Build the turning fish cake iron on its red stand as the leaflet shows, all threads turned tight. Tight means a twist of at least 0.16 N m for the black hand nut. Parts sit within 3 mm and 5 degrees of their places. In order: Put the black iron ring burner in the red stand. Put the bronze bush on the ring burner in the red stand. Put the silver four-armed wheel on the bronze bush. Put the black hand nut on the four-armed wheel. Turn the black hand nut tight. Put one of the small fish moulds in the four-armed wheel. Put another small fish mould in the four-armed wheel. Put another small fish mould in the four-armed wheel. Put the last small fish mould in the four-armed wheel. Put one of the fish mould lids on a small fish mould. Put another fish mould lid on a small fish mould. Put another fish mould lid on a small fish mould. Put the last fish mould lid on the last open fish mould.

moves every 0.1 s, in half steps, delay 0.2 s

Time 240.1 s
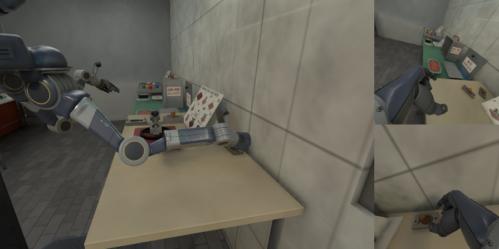C519 R560588448500557582600499501025t515519624i515575625m506543574r490540566l479539559e459566381 L384547565577558527533500406048t514496624i515410626m506456574r490460566l479461559e331581485

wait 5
R496496500
hold
hold
R498502513
R500510528498500501500
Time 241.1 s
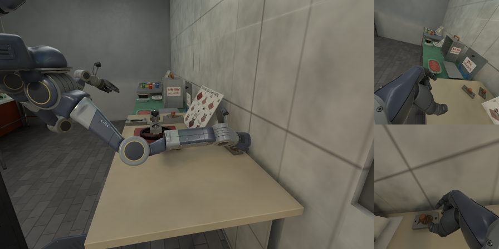C519 R560588448500557582600499501025t515519624i515575625m506543574r490540566l479539559e459566381 L384547565577558527533500406048t514496624i515410626m506456574r490460566l479461559e331581485

R502518547
R505526560
R503536561
R504538554500500500500t500504500i500496500
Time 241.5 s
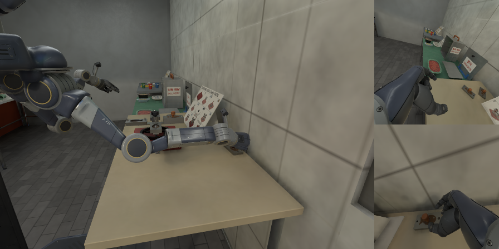C519 R561590454499557582600500501025t515519624i515575625m506543574r490540566l479539559e461565385 L384547565577558527533500406048t514496624i515410626m506456574r490460566l479461559e331581485

R501534537t500512500i500488500
R497524518i500488500
R496512505t500511500i501487500
Rt500504500i500498500
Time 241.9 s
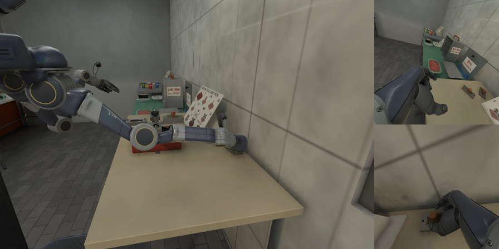C519 R562599466499557582600500502018t515524624i515570626m506543574r490540566l479539559e463560396 L384547566577558527534500406048t514496624i515410626m506456574r490460566l479461559e331581485

Rt500506498i501492497m500500499r500500499l500500499
Rt501514495i502484494m500500497r500500497l500500497
R496500500t502519493i504478492l501500497
R496498500i504480492m500500497r500500497
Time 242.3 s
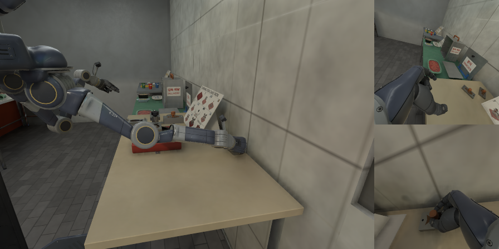C519 R562600466499557582600500501009t515530625i515564626m506543574r490540566l479539559e463560398 L383547565577558527533500406048t514496624i515410626m506456574r490460566l479461559e331581485

Rt502521493i504478492m500500497r500500497l501501498
Rm500500497r500500497l500500498
R497494499m500500497r500500497l500500498
R495482499m500500497r500500497l500500498
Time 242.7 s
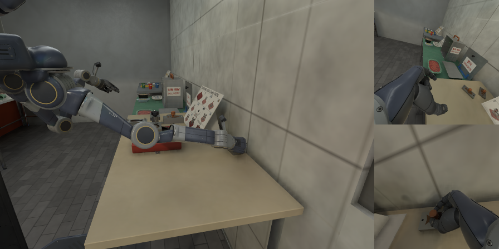C519 R562601466499557582600500501008t516530624i517563625m507543570r490540562l479540556e463560398 L384547565577558527533500406048t514496624i515410626m506456574r490460566l479461559e331581485

R491468496
R476450491500500500500i502479492m500500497r500501498l500501498e489524453
R457440486
R439438483
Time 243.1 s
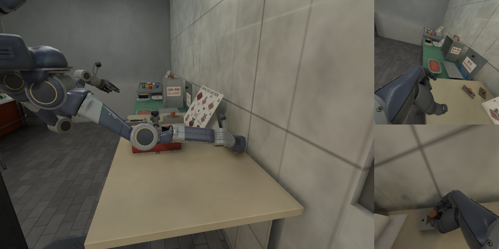C519 R561598466499558582600500501008t515530624i517562626m507543566r490540559l479540553e463561396 L384547566577558527533500406048t514496624i515410626m506456574r490460566l479461559e331581485

R435440480t503521493m500501499r499501499l500501499
R436446482
R441452484
R455464487m500501499r500501499
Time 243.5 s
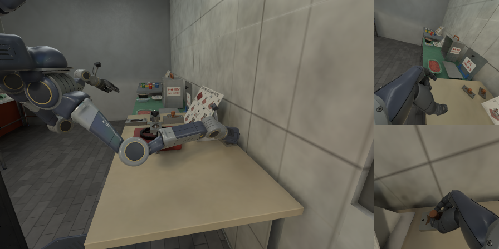C519 R550586463499558581600500501008t515530624i515562625m507544564r490541557l478541552e456570382 L384547565577558527533500406048t514496624i515410626m506456574r490460566l479461559e331581485

R471474490
R484486493
hold
hold
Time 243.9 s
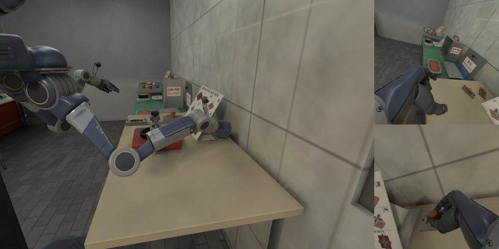C519 R541578460499558582600500501009t515530624i515562625m507545563r490542556l478542551e451574378 L383547565577558527533500406048t514496624i515410626m506456574r490460566l479461559e331581485

hold
B500501497
B500505490
B501510479
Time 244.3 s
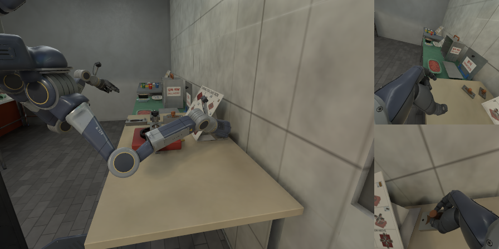C519 R540578460499558582600500501009t515530624i515562625m507545562r490542556l478542551e451575378 L384547565577558527533500406048t514496624i515410626m506456574r490460566l479461559e331581485

B501515467
B502519456
B502523447
B503527439
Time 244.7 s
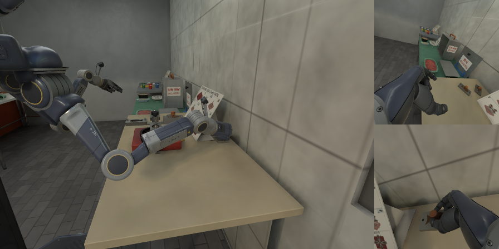C519 R541578450504558582600500495009t515530624i515562625m507545562r490542556l478542551e446575374 L391547565578558523528500404048t514496624i515410626m506456574r490460566l479461559e333581488

B504530433
B504532427
B504534424
B504535422
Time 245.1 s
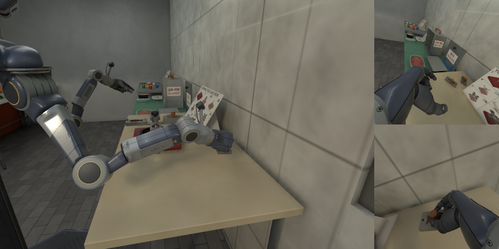C519 R538578422518558580597500477009t515530624i515562625m507545562r490542556l478542551e432575364 L411547562581558508510500400048t514496624i515410626m506456574r490460566l479461559e341581496

B504535422
B504533424
B504532428
B504530434
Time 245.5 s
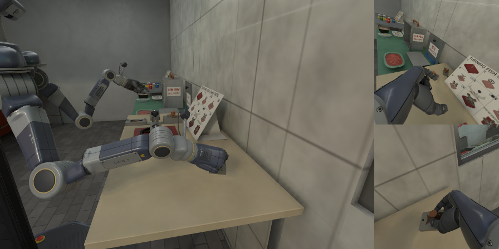C519 R527578387536558573589500455009t515530624i515562625m507545562r490542556l478542551e410575355 L436547553581558489486500401048t514496624i515410626m506456574r490460566l479461559e352581505

B503527440
B502522448
B502518457
B502514468
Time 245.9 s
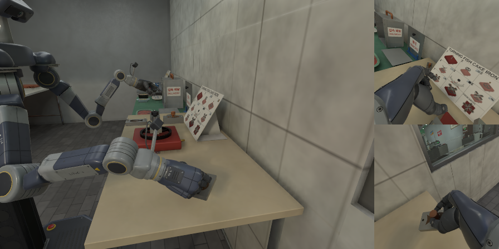C519 R511578359551558564578500438009t515530624i515562625m507545562r490542556l478542551e390575352 L456547540577558473466500406048t514496624i515410626m506456574r490460566l479461559e364581511

B501510479
B500504491
hold
hold
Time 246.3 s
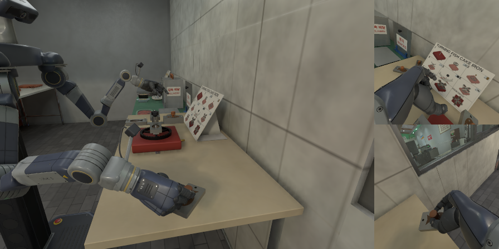C519 R501578347557558558571500430009t515530624i515562625m507545562r490542556l478542551e380575352 L465547532574558465457500410048t514496624i515410626m506456574r490460566l479461559e371581512

hold
hold
hold
R491490520500498500500
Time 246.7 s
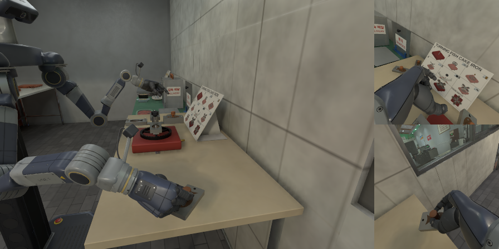C519 R500578346557558558571500430009t515530624i515562625m507545562r490542556l478542551e379575352 L465547532574558465457500410048t514496624i515410626m506456574r490460566l479461559e371581512

R486484539500494500500
R478478562500490500500
R472472579500486500500
R470468590499484498500
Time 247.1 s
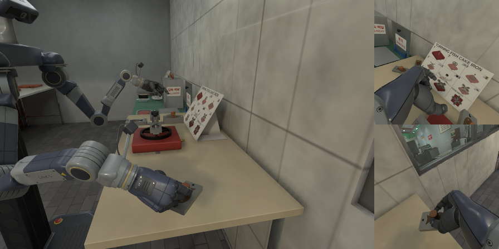C519 R499577350556558560573500431009t515530624i515562625m507545562r490542556l478542551e379576353 L466547532574558465457500410048t514496624i515410626m506456574r490460566l479461559e371581512

R469468593500484500500e493510511
R467468594502484499500e497506507
R467468594500484500500
R467468594500484500500
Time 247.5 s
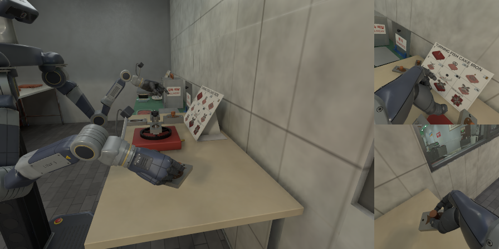C519 R493571369549558565580500439009t515530624i515562625m507545562r490542556l478542551e377579356 L465547532574558465457500410048t514496624i515410626m506456574r490460566l479461559e371581512

R469468593500484500500
R470472595502484499500
R468474596502484499500e512498509
R468476596500484500500e515496505
